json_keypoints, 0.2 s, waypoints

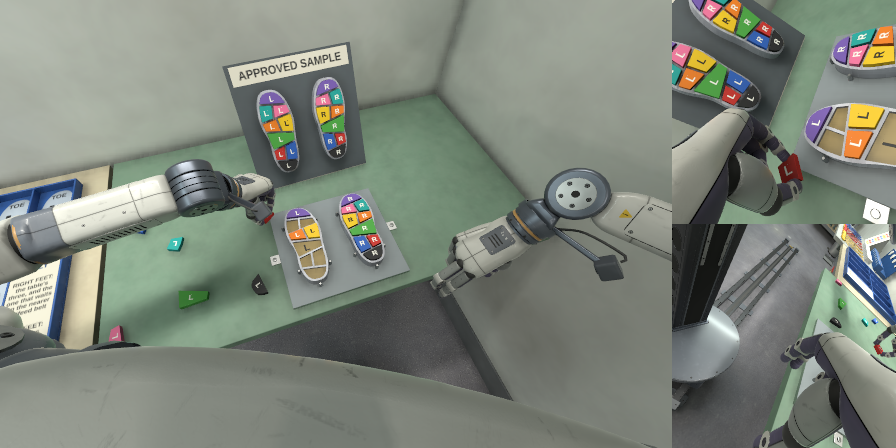R 365 -188 106, 0 1 -100, -49 87 1, 86, tips 15 -4 124, 24 98 126, 6 98 126, -10 40 66, -22 39 60. L 464 235 74, -1 0 -100, -97 24 1, 11, tips 15 -29 124, 15 -66 125, 7 -44 63, -10 -41 57, -22 -41 52. Base. Head 10 57. Camera 118 12 625, 53 9 -84, 17 -99 0
{"right": {"points": [365.3, -188.5, 226.4, 391.0, -234.0, 106.0, 339.0, -141.2, 106.8], "thumb": [15.5, -3.7, 124.3], "index": [23.6, 97.6, 125.6], "middle": [6.3, 97.8, 125.5], "ring": [-10.0, 40.5, 65.8], "little": [-21.6, 38.7, 59.8]}, "left": {"points": [465.7, 235.0, 193.9, 449.3, 239.0, 74.1, 479.4, 231.5, 73.8], "thumb": [15.4, -28.8, 124.3], "index": [15.3, -65.8, 125.4], "middle": [6.8, -44.0, 63.0], "ring": [-9.9, -41.0, 56.7], "little": [-21.7, -41.3, 51.6]}, "base": [0.0, 0.0, 0.000], "head": [0.172, 1.001]}

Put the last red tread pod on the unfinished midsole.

{"right": {"points": [365.5, -188.9, 226.5, 391.3, -234.4, 106.1, 339.2, -141.4, 107.0], "thumb": [15.5, -4.2, 124.3], "index": [23.5, 97.8, 125.6], "middle": [6.3, 98.5, 125.4], "ring": [-10.0, 40.5, 65.9], "little": [-21.4, 39.1, 59.5]}, "left": {"points": [431.6, 187.1, 194.3, 421.3, 186.4, 74.3, 441.3, 188.0, 74.3], "thumb": [16.4, -39.0, 121.2], "index": [17.1, -55.1, 123.0], "middle": [6.8, -44.5, 62.8], "ring": [-10.5, -41.4, 56.3], "little": [-21.3, -41.3, 51.4]}, "base": [-0.1, 0.0, 0.000]}
